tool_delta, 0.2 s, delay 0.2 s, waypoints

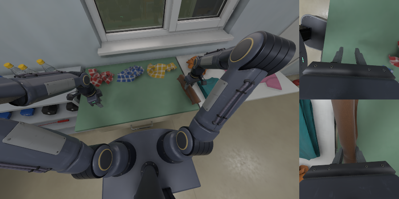R 292 604 454, 0 100 0, -93 0 -37, 36. L -312 559 293, 0 100 0, -43 0 91, 36. Base. Head -10 60. Camera 1432, 0 87 50, 100 0 0

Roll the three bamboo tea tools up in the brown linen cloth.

R505469505501500518498 L500500500499500501500 B500500500
